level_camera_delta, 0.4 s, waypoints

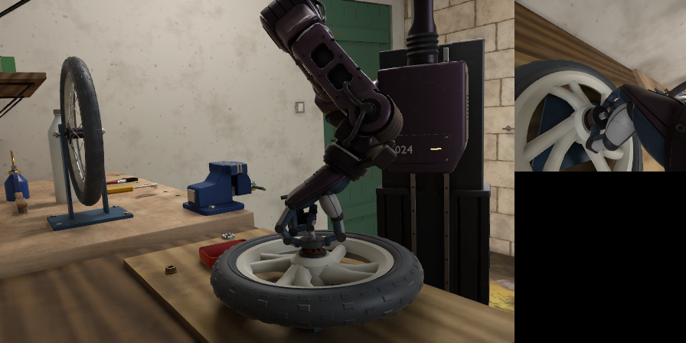R 66 186 573, 0 100 0, -100 0 5, 19, tips 14 17 90, 14 60 91, 5 37 58, -9 34 52, -17 33 47. Base. Camera 278, -1 12 99, 100 6 0

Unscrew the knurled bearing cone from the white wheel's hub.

R500501499500405500485t500508498i501491498m500500496r500500497l500500497 B500500500
